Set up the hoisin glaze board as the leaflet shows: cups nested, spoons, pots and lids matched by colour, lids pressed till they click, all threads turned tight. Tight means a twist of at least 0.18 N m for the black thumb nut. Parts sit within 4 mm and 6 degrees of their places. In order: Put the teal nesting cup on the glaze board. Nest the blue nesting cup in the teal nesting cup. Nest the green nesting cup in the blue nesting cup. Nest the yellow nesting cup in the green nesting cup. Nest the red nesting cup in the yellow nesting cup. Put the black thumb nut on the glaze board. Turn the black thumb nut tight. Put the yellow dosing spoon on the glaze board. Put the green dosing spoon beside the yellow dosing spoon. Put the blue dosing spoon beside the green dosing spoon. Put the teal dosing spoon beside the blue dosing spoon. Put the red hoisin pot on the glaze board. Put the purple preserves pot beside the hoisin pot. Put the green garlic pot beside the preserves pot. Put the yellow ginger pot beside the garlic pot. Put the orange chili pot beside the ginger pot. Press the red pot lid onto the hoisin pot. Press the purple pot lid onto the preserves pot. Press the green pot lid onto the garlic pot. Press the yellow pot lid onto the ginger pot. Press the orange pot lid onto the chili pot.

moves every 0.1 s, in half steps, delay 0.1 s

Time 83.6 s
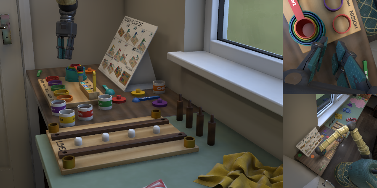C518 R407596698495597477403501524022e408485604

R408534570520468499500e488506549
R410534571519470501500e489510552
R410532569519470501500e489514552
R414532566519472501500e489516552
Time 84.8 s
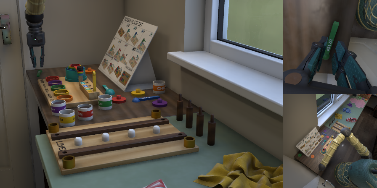C518 R373610725500600500401500484022e403490625

R502510501
R504522501
R502534501
R500538500
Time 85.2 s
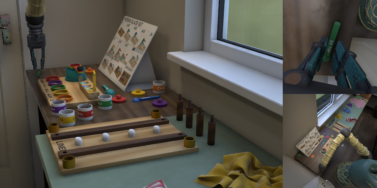C518 R374614725500600500401500484022e403492627

R498532499
R500522500
R500510500
R500502500500500500486
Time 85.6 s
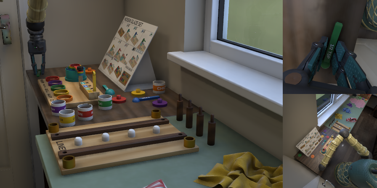C518 R374619725500600500401500484022e403494630

hold
hold
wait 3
R499498502
R500490500500496500500e507502494
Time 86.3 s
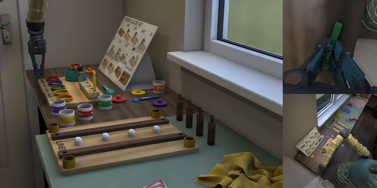C518 R374619725500600500401500484013e403494630

R501484498500488500500e509502488
R505488498500468500500e516512485
R510496497500446500500e525526484
R512502496499434502500e530532481
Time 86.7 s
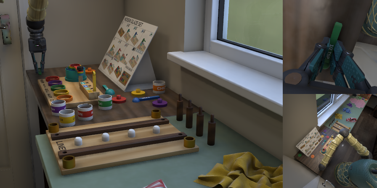C518 R375617724500600500408500461013e407497626

R511504493499432502500e528532483
R510500495500432500500e526530482
R510498495500430500500e526530482
R512496496500430500500e524530481
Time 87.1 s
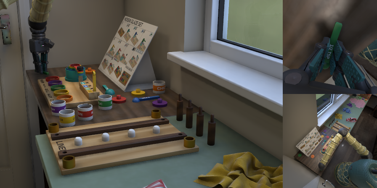C518 R377617723500600500440500420013e413504622

R512496496500430500500e521528482
R510496495500430500500e519524484
R510496495500430500500e519524484
R510496495500434500500e518526485
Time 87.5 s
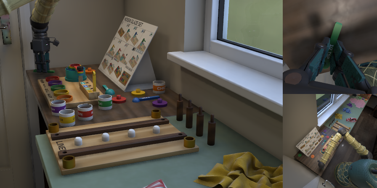C518 R380616722500600500490500401013e418510619

R508500496500442500500
R505508498500464500500
R503514499500486500500
R500514500
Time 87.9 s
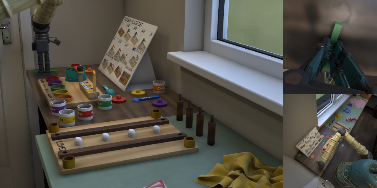C518 R381617722500600500519500402013e420513617

R500512500
hold
hold
hold
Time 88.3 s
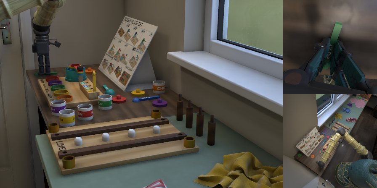C518 R381619722500600500519500402013e420514618

R498500499500500500510
R498500499500500500509
hold
hold
R500494500
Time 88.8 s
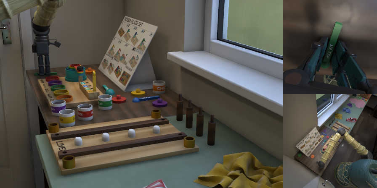C518 R381619721500600500519500402022e420514618

R500486500
R499474502502500490500
R499462502506500472500e468442512
R499462502509500452507e441412532
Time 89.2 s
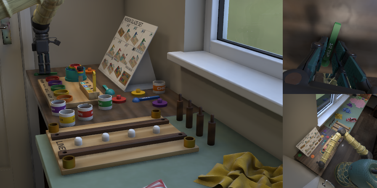C518 R381615722506600501519500402022e416507618

R499476502512500434500e411396563
R499482504515500426500e391400581
R497480501513500430500e388418584
R498482499510500444500e407446572
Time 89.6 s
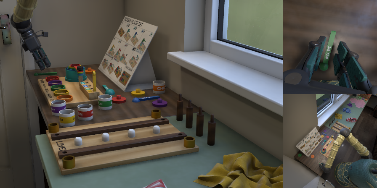C518 R381610722551585510519500402029e395487634

R500492500507500464500
R500500500504500482500
hold
hold
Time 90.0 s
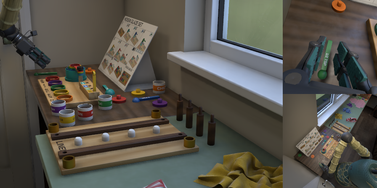C518 R381608722569571514519500402029e387483641

hold
R500500500
R501504498
R501514498498500499500
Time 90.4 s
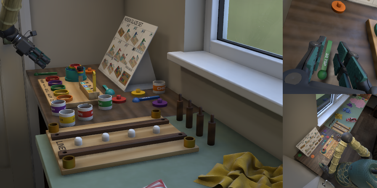C518 R381608722569571513519500402029e387483641

R500524500
R500532500e504520518
R500532500e506522517
R500526500e505518515
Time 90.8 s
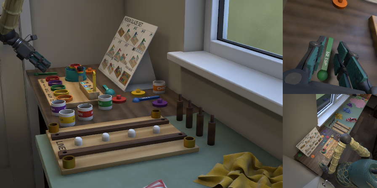C518 R381615721570571513519499402029e388487644

R500514500
R500504500
R500502500500500500479
hold
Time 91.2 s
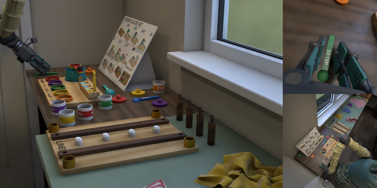C518 R381616721570571513519500402026e388488646

hold
hold
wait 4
R500494500
R501484498
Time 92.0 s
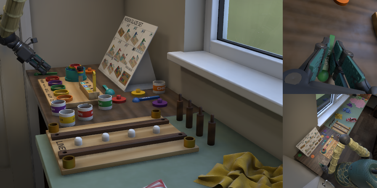C518 R381616721570571513519500402012e388488645

R503466493499500502500
R506448483500500506500e513468447
R516442461496498516500e514448416
R533446433495496526500e497418388
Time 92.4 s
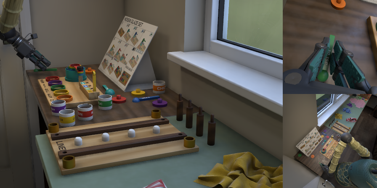C518 R382608719567573513519500402012e389480634

R542450411494496534500e478402370
R546454400492498540500e469406365
R548458398489498541500e468424367
R548460398489496541500e480446369
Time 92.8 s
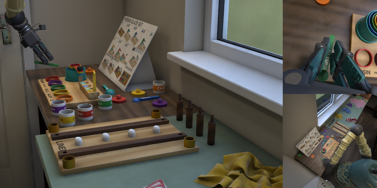C518 R392597699546588510522500402012e383461606

R551462397489496541500e497468371
R555464399489496541500e512488376
R560472403487496540500e521506391
R562480408487496540500e542530398
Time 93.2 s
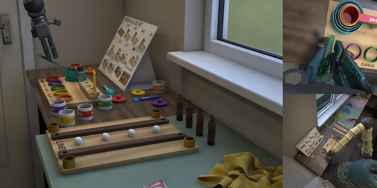C518 R403589677517598505526500403012e385457578

R566486414487496540500e566558397
R575492413487496542500
R582500411487496542500
R585506414485494541500
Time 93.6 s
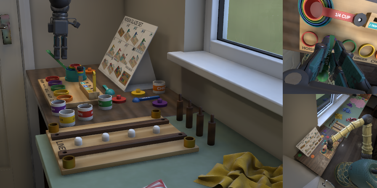C518 R419586657487599497528501404012e399472556

R588512419485494541500
R590516425483496541500
R592520425483496541500
R588520428484494539500
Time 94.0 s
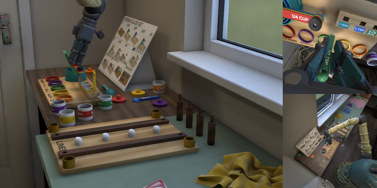C518 R438588640458590487532501405012e412488552

R582518434485494535500
R570516445487496529500
R551514459490496522500
R528514476493496512500
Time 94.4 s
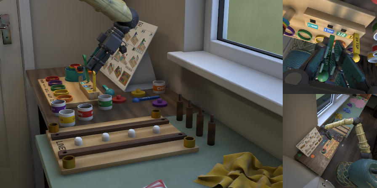C518 R454592626438575478534501406012e420500556

R512512490495498507500
R503506497
hold
hold
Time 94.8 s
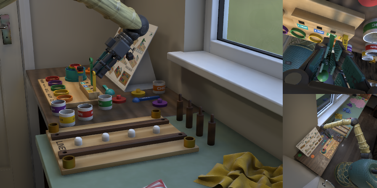C518 R457594624434571476535500406012e421502558

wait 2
R497506501
R498516499
R500524500
R500530500
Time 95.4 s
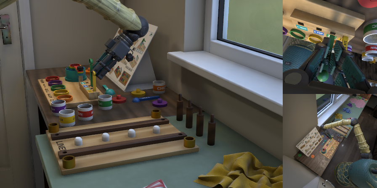C518 R457597624434571475535500406012e422504558

R499528502
R499524502
R499516502
R498512499
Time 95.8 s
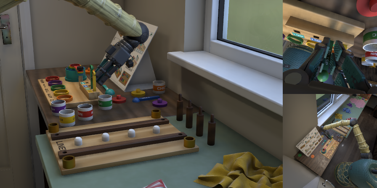C518 R457603624434571475535500406012e423506559

R498508499
hold
hold
hold
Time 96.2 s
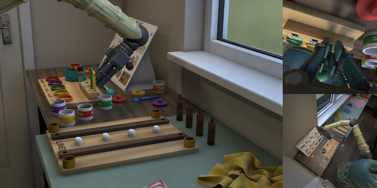C518 R457604624434571475535500406012e423507559

hold
hold
R499498502500500500510
R499498502500500500509
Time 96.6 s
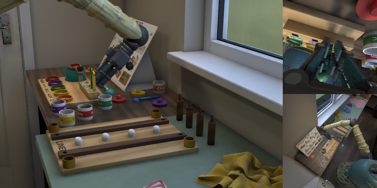C518 R457604624434571475535500406012e423507559

hold
hold
R502498501
R509494503501498498500
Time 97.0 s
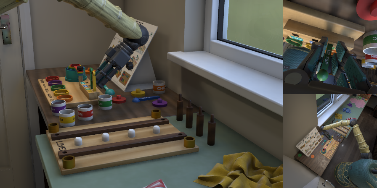C518 R457604624434571475535500406022e423507559

R521492508501494492500
R533492508505482476500
R545494506508470460508
R544498503513462447500
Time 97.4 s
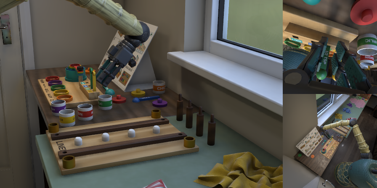C518 R463603625446579472544498410022e422502561

R542504501518458440500
R541508498524458436500e464456436
R544508497528460436500e463466416
R548508498534466436500e463480403
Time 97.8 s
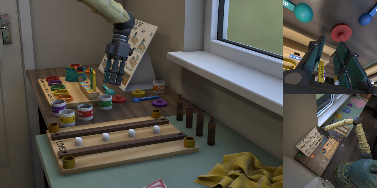C518 R473604625495597475565484426030e414493549

R553508501545476438500e467498394
R561508501552492445500e474518392
R568504500556506453500e483536402
R571504499554520464500e492546423
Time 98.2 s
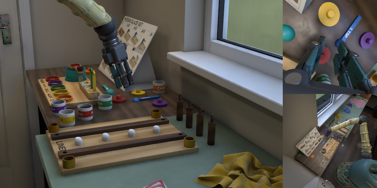C518 R486606625538592508565479427030e409496528

R566502499550530474500e503552441
R558500498543532477500e509554454
R548500497534526478500e510556461
R533506497523516485500e510548474
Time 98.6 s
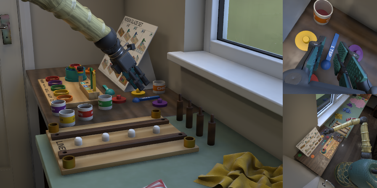C518 R500606624559576527546495411030e410507518

R517510500512508492500e508534484
R506506500504504495500
hold
hold
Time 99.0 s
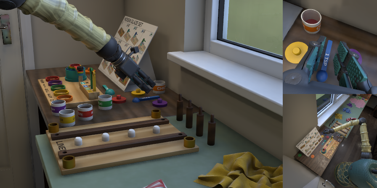C518 R503608624565571529541500409030e411511516

hold
R500508500
R499516497
R499526497
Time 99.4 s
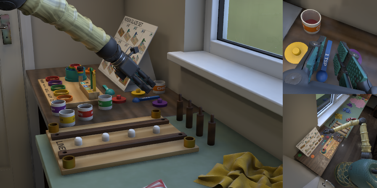C518 R503609624565571529541500409030e412512516

R500530500
R500526500
R500518500
R498508499
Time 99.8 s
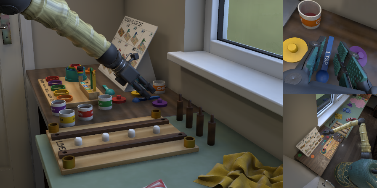C518 R504615624565571528541500409030e413515517

R497502501500500500478
hold
hold
hold
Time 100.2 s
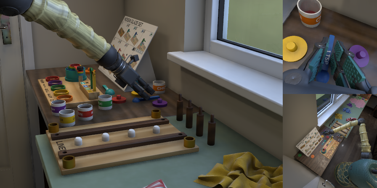C518 R503616624565571529541500409012e414515517

hold
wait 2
R497488501
R496478500499500504500e493488497
R488470504496500511500e490464511
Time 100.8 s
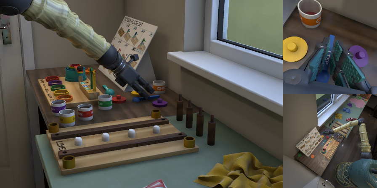C518 R503614624564571528541500409012e413514516

R480466508494500517500
R471468509490502522500
R467474507486502527500
R465476508484502530500
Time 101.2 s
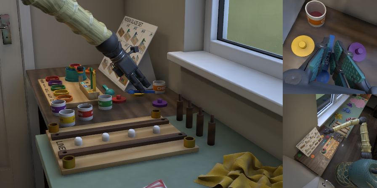C518 R498607625552582523540500408012e410502523

R462478511486502533500
R455474513484502537500e504488525
R448468513481500544500e509496527
R439462516478500554500e516494544
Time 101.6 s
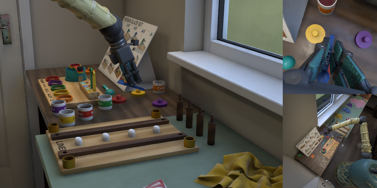C518 R488602627528595512539500408012e411498529

R429456518473502560500e519492563
R420452519471502566500e525496577
R415452522471502572500e528504585
R415468517470504574500e535518590
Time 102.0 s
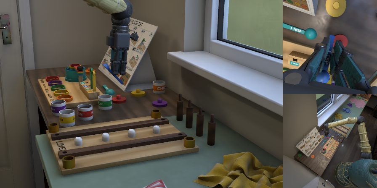C518 R471592631480598492537500407012e415497544

R416490514471502572500
R429508508475502561500
R445516505480502548500
R465518502488502532500
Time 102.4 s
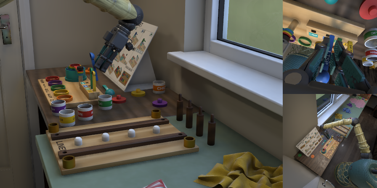C518 R456592633440577477535500407012e422503558

R480516501494500517500
R492508499
hold
hold
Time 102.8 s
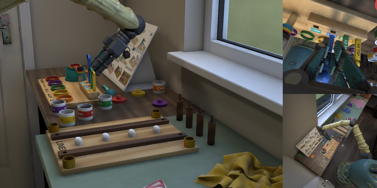C518 R454594633434571475536500407012e423506560

R499508502499500497500
R499516502
R500524500501500498500
R500530500
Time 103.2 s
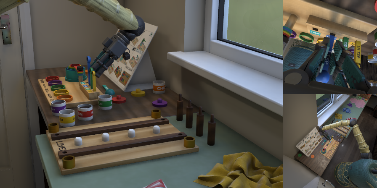C518 R454597633435572475536500407012e424507561

R500528500
R500522500
R498516499
R498514499
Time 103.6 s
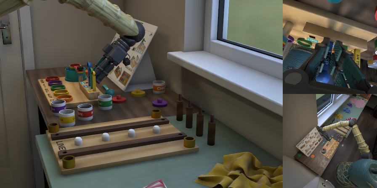C518 R454603633435572475536500407012e425509561

hold
R499502502
hold
hold
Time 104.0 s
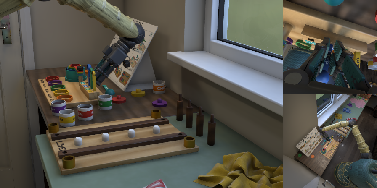C518 R454604633435572475535500407012e425510561

hold
hold
hold
hold
